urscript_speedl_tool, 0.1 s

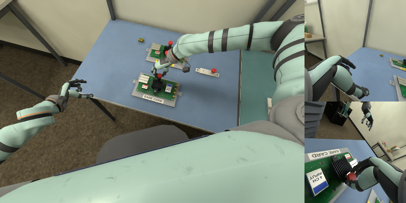R 48 545 376, 2 100 0, -100 2 -2, 17, tips 13 26 104, 21 55 105, 5 54 105. L -267 478 259, 65 65 40, 53 0 -85, 42, tips 13 -2 104, 13 -77 105, 5 -36 62. Base. Head -14 63. Camera 609, 1 92 39, 100 -2 0

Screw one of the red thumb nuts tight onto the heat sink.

speedl(in_tool([0.021, 0.006, 0.005, -0.01, 0.10, 1.24]), a=5) # right
rq_move(248) # right
set_thumb([0.000, 0.000, 0.000]) # right
set_index([0.000, 0.000, 0.000]) # right
set_middle([0.000, 0.000, 0.000]) # right
speedl(in_tool([-0.004, -0.003, -0.002, 0.00, 0.00, 0.00]), a=5) # left
rq_move(122) # left
set_thumb([0.000, 0.000, 0.000]) # left
set_index([0.000, 0.000, 0.000]) # left
set_middle([0.000, 0.000, 0.000]) # left
set_base([0.000, 0.000, 0.00])
set_head([0.00, 0.00])
